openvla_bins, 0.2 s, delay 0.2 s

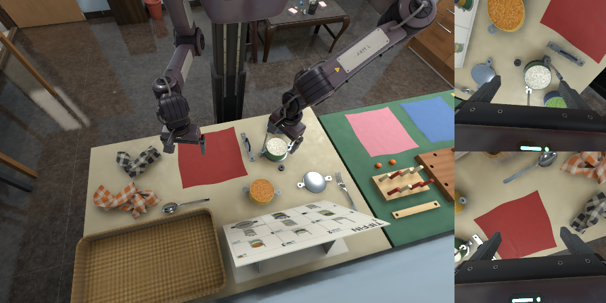R -143 -8 746, -1 51 86, -100 -8 4, 110. L 198 -44 791, 0 50 87, -61 -68 40, 108. Base. Camera 844, 1 -51 -86

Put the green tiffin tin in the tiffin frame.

128 128 128 128 128 128 255 118 151 117 127 134 138 250 128 128 128
